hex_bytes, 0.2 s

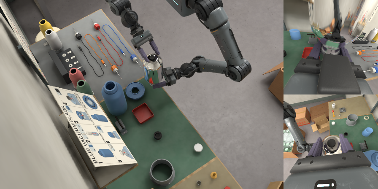R -56 1222 873, 48 58 -66, -81 -1 -59, 56. L -66 1464 870, -95 0 -31, -31 0 95, 58. Camera 1627, -8 88 47, 100 9 0

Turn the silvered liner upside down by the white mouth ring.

7F280480A8008008006778008008008008008008AF
